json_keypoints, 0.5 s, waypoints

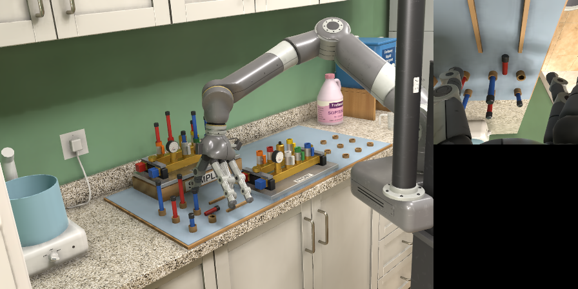R 308 521 951, -13 18 -98, -92 -39 5, 152, tips 0 -90 177, 30 124 157, 0 87 179, -30 124 157. Camera -887 789 1502, 92 -23 -31, -27 -96 -9
{"arm": {"points": [323.2, 500.2, 1068.5, 387.0, 555.3, 947.2, 229.0, 487.3, 955.4], "thumb": [0.0, -89.7, 176.6], "index": [30.3, 124.2, 157.3], "middle": [0.0, 87.3, 178.7], "ring": [-30.3, 124.2, 157.0]}}

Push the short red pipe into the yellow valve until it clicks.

{"arm": {"points": [325.7, 497.4, 1052.6, 366.7, 554.3, 933.6, 242.1, 498.8, 942.7], "thumb": [0.0, -72.9, 176.0], "index": [30.3, 124.6, 157.0], "middle": [0.0, 65.1, 177.9], "ring": [-30.3, 123.9, 157.4]}}
